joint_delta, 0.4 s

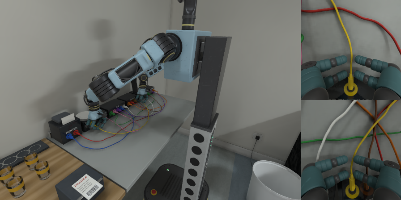R joints 59 39 -97 83 76 -58 -43, 442 -164 15, -5 14 -99, 1 99 14, 9, tips 19 -13 109, 19 12 109, -19 13 109, -19 -13 109. L joints 43 49 -71 80 65 -71 -59, 449 301 17, -7 0 -100, 0 100 0, 13, tips 19 15 109, 19 -15 109, -19 -15 109, -19 15 109. Torso joints 801. Base. Camera -232 823 566, 47 -79 -40, -85 -52 2

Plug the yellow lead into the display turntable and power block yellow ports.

R500500500500500500500491t500506500i500495500m500495500r500505500 L500500500501500499500489t500494500i500505500m500505500r500494500 B500500500
